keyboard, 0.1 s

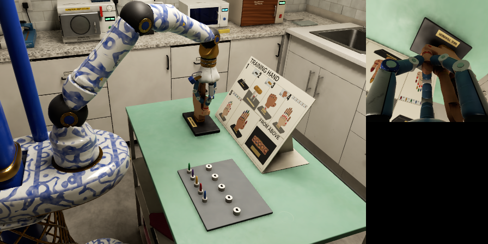R 96 578 1123, 0 100 -1, -28 0 96, 12, tips 0 -14 145, 12 8 146, -12 7 146. Base. Camera 715, 0 52 86, 100 -1 0

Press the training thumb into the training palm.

> r2 x12
